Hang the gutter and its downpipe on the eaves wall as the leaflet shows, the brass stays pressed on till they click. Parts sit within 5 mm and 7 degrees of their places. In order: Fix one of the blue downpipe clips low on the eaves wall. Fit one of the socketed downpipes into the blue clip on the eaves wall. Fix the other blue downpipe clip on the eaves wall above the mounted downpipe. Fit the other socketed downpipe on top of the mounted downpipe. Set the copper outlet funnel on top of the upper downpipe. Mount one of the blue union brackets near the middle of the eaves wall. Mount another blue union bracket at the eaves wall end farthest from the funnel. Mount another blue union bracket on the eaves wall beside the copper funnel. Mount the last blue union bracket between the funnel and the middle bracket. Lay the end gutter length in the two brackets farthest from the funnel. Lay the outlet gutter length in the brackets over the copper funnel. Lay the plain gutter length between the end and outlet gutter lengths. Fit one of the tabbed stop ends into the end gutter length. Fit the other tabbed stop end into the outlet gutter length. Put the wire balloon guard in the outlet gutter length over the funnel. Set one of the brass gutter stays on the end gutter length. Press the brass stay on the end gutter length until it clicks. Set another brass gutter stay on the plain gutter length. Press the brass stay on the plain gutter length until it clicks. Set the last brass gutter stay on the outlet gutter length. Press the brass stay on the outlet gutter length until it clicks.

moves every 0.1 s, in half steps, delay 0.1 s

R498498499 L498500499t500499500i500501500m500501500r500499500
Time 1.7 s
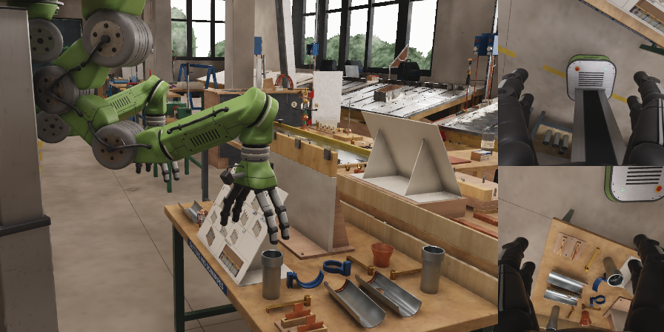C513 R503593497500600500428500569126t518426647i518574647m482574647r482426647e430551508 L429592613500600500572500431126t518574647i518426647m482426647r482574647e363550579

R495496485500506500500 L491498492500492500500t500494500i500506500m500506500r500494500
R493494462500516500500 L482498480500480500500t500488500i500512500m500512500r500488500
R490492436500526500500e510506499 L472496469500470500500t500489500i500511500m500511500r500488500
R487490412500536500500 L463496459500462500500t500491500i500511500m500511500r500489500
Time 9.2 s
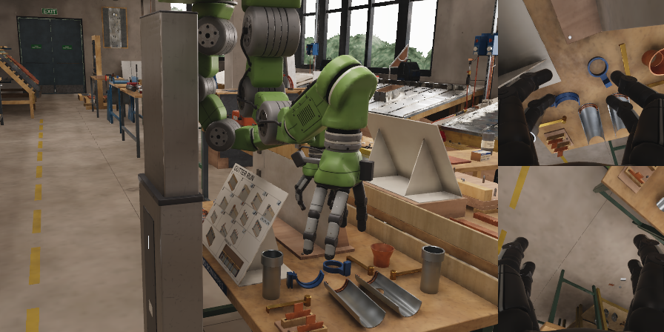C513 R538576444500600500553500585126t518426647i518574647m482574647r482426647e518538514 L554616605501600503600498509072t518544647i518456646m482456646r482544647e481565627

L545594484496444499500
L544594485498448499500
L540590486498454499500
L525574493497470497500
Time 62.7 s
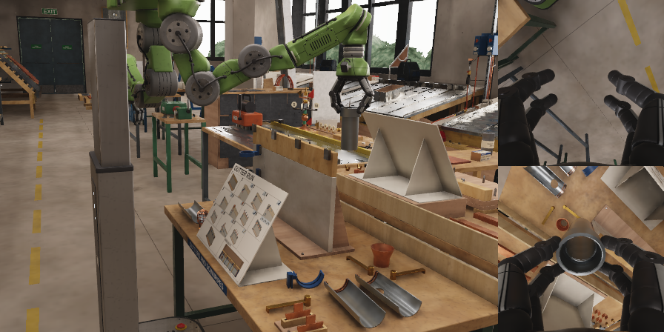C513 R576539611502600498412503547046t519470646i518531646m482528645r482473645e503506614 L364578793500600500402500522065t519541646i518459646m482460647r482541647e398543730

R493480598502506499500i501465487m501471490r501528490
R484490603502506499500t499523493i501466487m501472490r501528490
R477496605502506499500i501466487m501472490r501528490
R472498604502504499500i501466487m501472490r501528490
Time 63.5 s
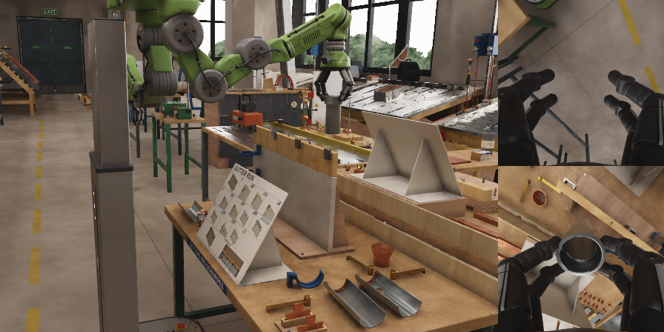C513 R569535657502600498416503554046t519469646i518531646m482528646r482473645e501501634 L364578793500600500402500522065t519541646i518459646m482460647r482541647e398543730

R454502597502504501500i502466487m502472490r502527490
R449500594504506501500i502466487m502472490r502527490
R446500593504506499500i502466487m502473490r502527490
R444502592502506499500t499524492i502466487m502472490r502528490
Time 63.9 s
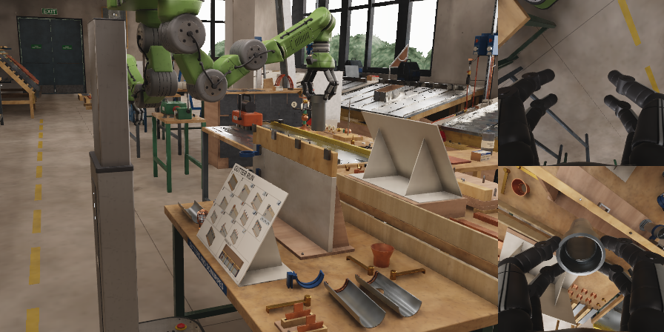C513 R560536680502600499418502558046t519469646i518531646m482528646r482473645e497502644 L364578793500600500402500522065t519541646i518459646m482460647r482541647e398543730

R441500590502506501500i502466487m502472490r502528490
R436500588502508501500i502466487m502472490r502528490
R431500585502508501500i502466487m502472490r502528490
R428500580502506501500i502466487m502472490r502528490
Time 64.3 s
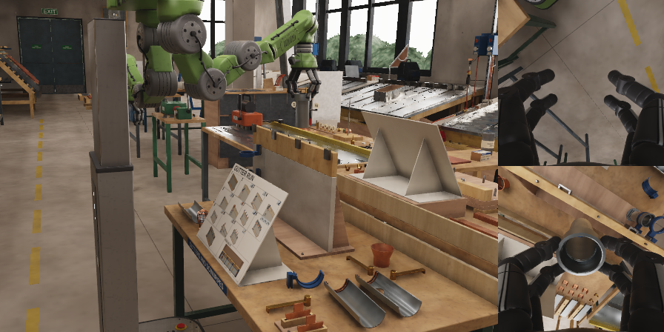C513 R547537701502600499422502562046t519469646i518531646m482528646r482473645e492503654 L364578793500600500402500522065t519541646i518459646m482460647r482541647e398543730

R425498576502506499500i502466487m502472490r502528490
R425498576502508499500i502466487m502472490r502527490
R422500575502508501500i502466487m502472490r502527490
R422504573502508501500i502466487m502473490r502527490
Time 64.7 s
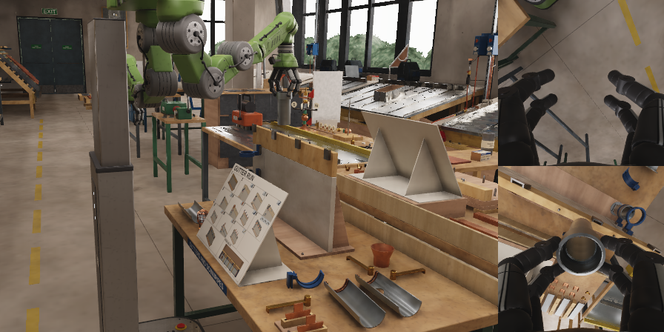C513 R531537720502600500425502566046t519469646i518531646m482528646r482473645e486503663 L364578793500600500402500522065t519541646i518459646m482460647r482541647e399543730

R422506573502510501500i502466487m502472490r502528490e470498540
R422512573502514501500i502466487m502472490r502528490e469496543
R426522566502516501500i502466487m502472490r502528490e470508540
R432534558502520501500i502466487m502472490r502528490
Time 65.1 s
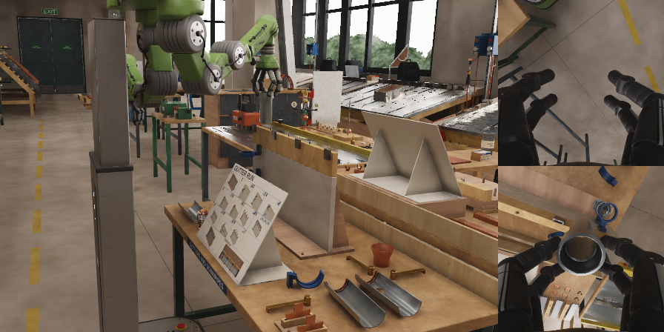C513 R514539737501600500431501572046t519469646i518531646m482528646r482473645e480503672 L364578793500600500402500522065t519541646i518459646m482460647r482541647e399543730

R445548546502524501500i502466487m502472490r502528490e477528530
R457562531501528502500i502466487m502473490r502527490
R468578518501532502500i502466487m502473490r502527490
R479590508501534502500i502466487m502473490r502527490
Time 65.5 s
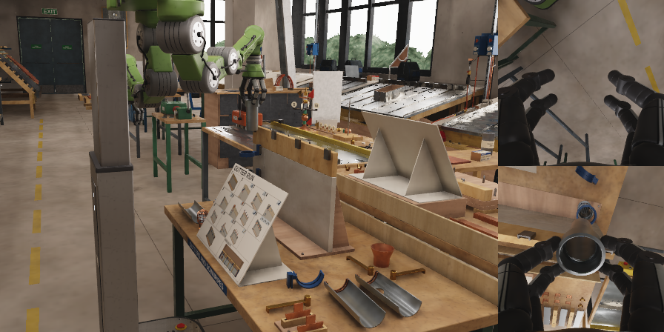C513 R502550748500600500445500584046t519469646i518531646m482528646r482473645e475509679 L363578793500600500402500522065t519541646i518459646m482460647r482541647e399543730

R488580501501524502500i502466487m502472490r502528490
R493556498501512502500i502466487m502472490r502528490
R497528497i502466487m502472491r502528490
Ri502466487m502472491r502528490
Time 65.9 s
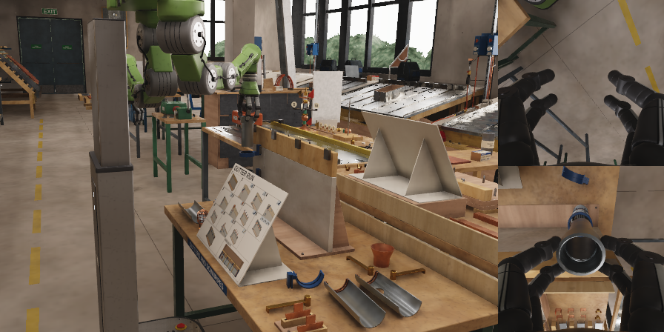C513 R499566750499600499461500592046t519469646i518531646m482528646r482473645e473521680 L364578793500600500402500522065t519541646i518459646m482460647r482541647e399543730

Ri502466487m502472490r502528490
Rt499523492i502466487m502473490r502527490
R499498496i502466487m502473490r502527490
Ri502466488m502473491r502527491
R498498494i502467488m502473491r502527491
Ri502467488m502473491r502527491
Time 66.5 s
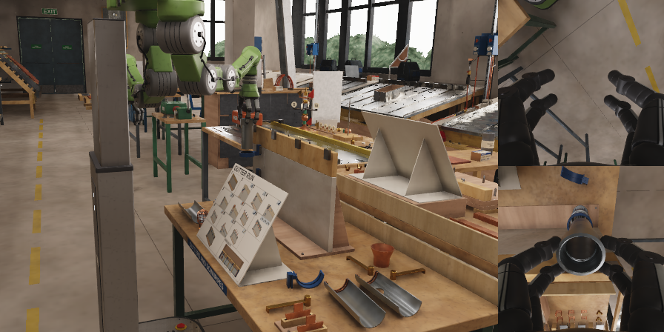C513 R499568750498600500461500592046t519469646i518531646m482528646r482473645e473522680 L364578793500600500402500522065t519541646i518459646m482460647r482541647e399543730

Rt499523493i502467488m502473491r502527491
R499496496i502467488m502473491r502527491
Ri502467488m502474491r502527491
Rt499522493i502467488m502474491r502526491
R499500496500502500500i502467488m502474491r502526491
R498504494499502498500i502467488m502474491r502526491
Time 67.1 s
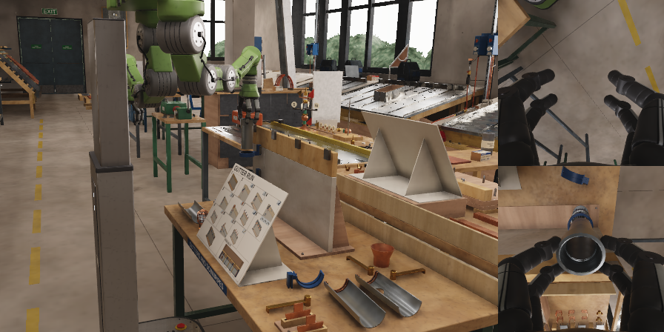C513 R499568750499600500461500592046t519469646i518531646m482528646r482473646e473522679 L364578793500600500402500522065t519541646i518459646m482460647r482541647e399543730

R496508495i502467488m502474491r502526491
R496508495499500498500i502467488m502474491r502526491
R498508494t499523493i502467488m502474491r502526491
R499510496i502467488m502474491r502526491
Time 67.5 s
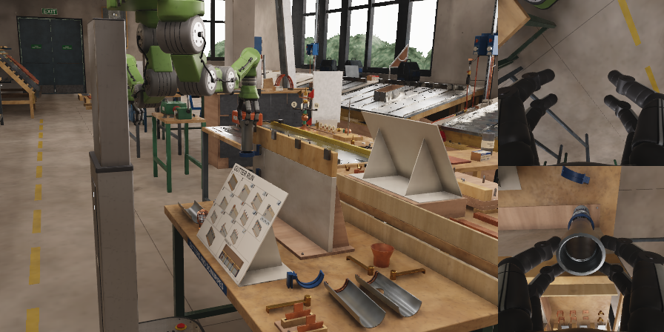C513 R498569749500600499462501593046t519469646i518531646m482528646r482473646e473524679 L364578793500600500402500522065t519541646i518459646m482460647r482541647e399543730

R499510496i502467488m502474491r502526491
R499508496i502467488m502474491r502526491
R499508496i502467488m502474491r502526491
R499506496i502467488m502474491r502526491
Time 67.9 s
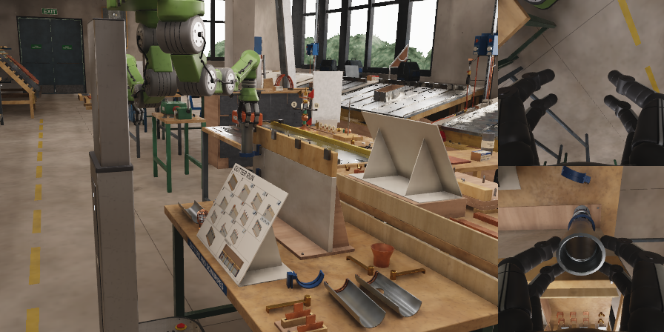C513 R498572749500600499462501592046t519469646i518531646m482528646r482473646e472525679 L364578793500600500402500522065t519541646i518459646m482460647r482541647e399543730

Ri502467488m502474492r502526491
Ri502467488m502474492r502526491
Ri502467488m503474491r502526491
Rt499522493i502467488m503474491r502526491
R499512498i502467488m503474491r503526491
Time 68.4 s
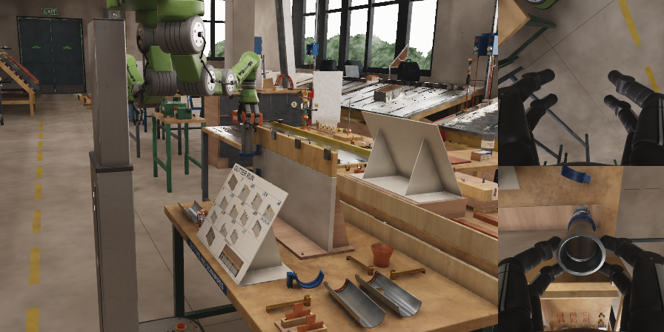C513 R498573749500600499462501593046t519469646i518531646m482528646r482473646e472526679 L364578793500600500402500522065t519541646i518459646m482460647r482541647e399543730

R499532498i502467488m503474491r503526491
R499550496i502467488m503474491r503526491
R499562496i502467488m503474491r503526491
R499558496i502467488m503474491r503526491
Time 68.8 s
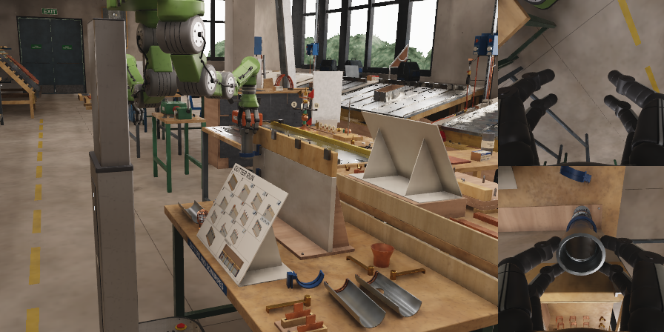C513 R499580749500600499462501592046t519469646i518531646m482528646r482473646e472529678 L364578793500600500402500522065t519541646i518459646m482460647r482541647e399543730

R499540498i502467488m503474491r503526491
R497522497i502467488m503474491r503526491
R497506497i502467488m503474491r503526491
Ri502467488m503474491r503526491
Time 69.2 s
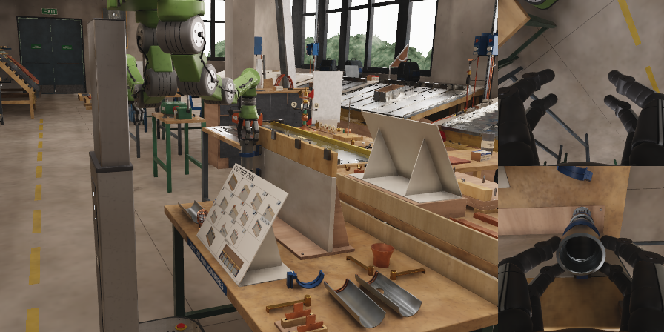C513 R498590749500600499462501593046t519469646i518531646m482528646r482473646e472534678 L364578793500600500402500522065t519541646i518459646m482460647r482541647e399543730

Ri502467488m503474491r503526491
Ri503467488m503474491r503526491
R499500496i503467488m503474491r503526491
R499502496501498498500i503467488m503474491r503526491
R499506496i503467488m503474491r503526491
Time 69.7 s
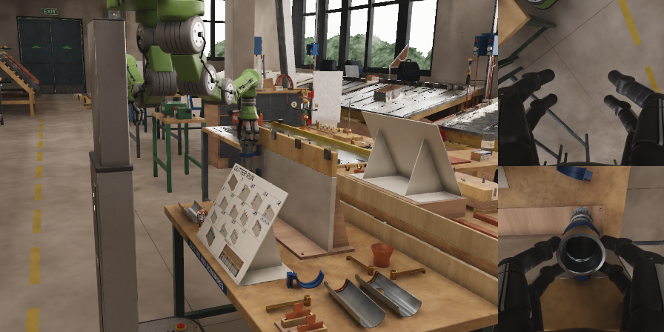C513 R498590749500600499462501592046t519469646i518531646m482528646r482473646e472534677 L364578793500600500402500522065t519541646i518459646m482460647r482541647e399543730

R499508498i503467488m503474491r503526491e501494502
R499508498i503467488m503474491r503526491
R499508496i503467488m503474491r503526491
R499510496i503467488m503474491r503526491
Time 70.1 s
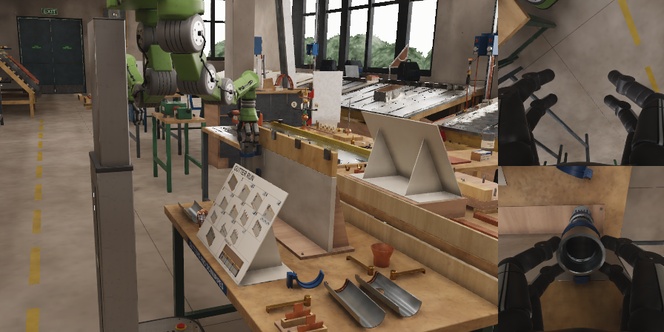C513 R499592749501600499461501592046t519469646i518531646m482528646r482473646e472534677 L364578793500600500402500522065t519541646i518459646m482460647r482541647e399543730

R499508498i503467488m503474491r503526491
R499508496i503467488m503474491r503526491
R499510496i503467488m503474491r503526491
R499510496i503467488m503474491r503526491
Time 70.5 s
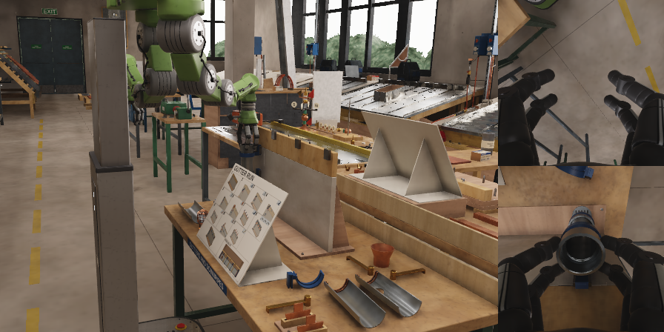C513 R499595749501600499461501592046t519469646i518531646m482528646r482473646e472535677 L364578793500600500402500522065t519541646i518459646m482460647r482541647e399543730

R497508497i503467488m503474491r503526491
R497506497i503467488m503474491r503526491
Ri503467488m503474492r503526491
Ri503467488m503474492r503526491
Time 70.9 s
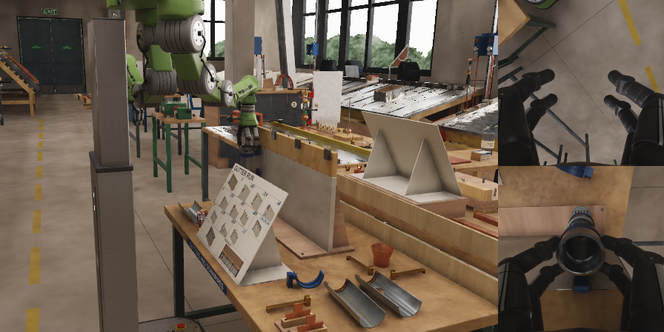C513 R498597749501600500461501592046t519469646i518531646m482528646r482473646e471535677 L364578793500600500402500522065t519541646i518459646m482460647r482541647e399543730

Ri503467488m503474492r503526491
Rt499521493i502470489m502476492r502524492
R499502496t500509498i501486497m501489498r501511498
Rt500499500i500500501m500500501r500500501
Ri500501500m500501500r500499500
Rt500499500i500501500m500502500r500499500
R499502496t500499500i500501500m500502500r500499500
R499498496t500497500i500503500m500503500r500497500
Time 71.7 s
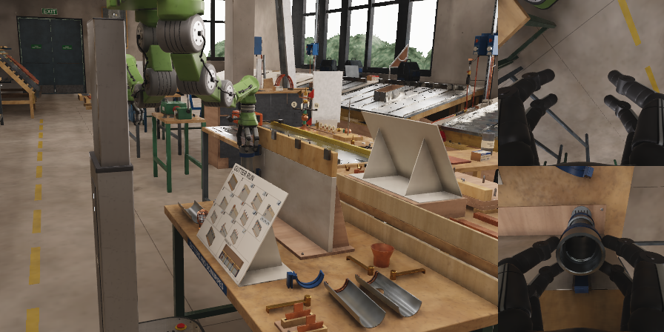C513 R499597749501600500461501592051t519467646i518534646m482530646r482470646e471535677 L364578793500600500402500522065t519541646i518459646m482460647r482541647e399543730

R499478496t500490500i500510500m500512500r500487500
R499454498t500485500i500515500m500517500r500481500
R501428496501496502500t500486500i500514500m500517500r500482500
R503406491499488504500r500489500
